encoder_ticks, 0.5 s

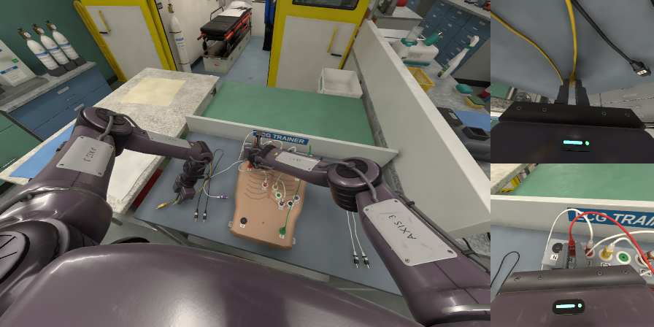R joints 72 -10 -122 45 -15 -33 -54, 693 118 97, 81 21 -55, 25 -97 0, 12. L joints 80 39 -130 80 -78 -1 -91, 346 393 21, -40 41 -82, -72 -70 0, 12. Torso joints 814. Base. Camera 121 18 717, 58 15 -80, 26 -97 0
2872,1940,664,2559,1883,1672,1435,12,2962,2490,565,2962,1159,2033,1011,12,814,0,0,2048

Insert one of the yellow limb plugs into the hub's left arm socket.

2881,1947,677,2570,1857,1687,1436,27,2964,2488,566,2959,1157,2035,1009,0,813,0,0,2048
